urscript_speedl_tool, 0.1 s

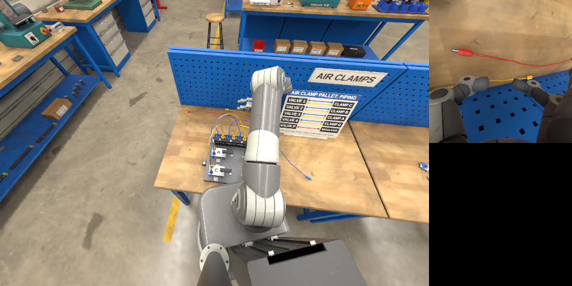R 267 803 747, -42 90 14, -90 -43 7, 39, tips 0 -32 158, 30 124 157, 0 30 160, -30 124 157. Base. Camera 890, 0 85 52, 100 0 0

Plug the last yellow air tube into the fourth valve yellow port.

speedl(in_tool([-0.113, -0.036, 0.109, 0.52, -0.37, -0.91]), a=5)
rq_move(189)
set_thumb([0.000, 0.000, 0.000])
set_index([0.000, 0.000, 0.000])
set_middle([0.000, 0.000, 0.000])
set_ring([0.000, 0.000, 0.000])
set_base([0.000, 0.000, 0.00])
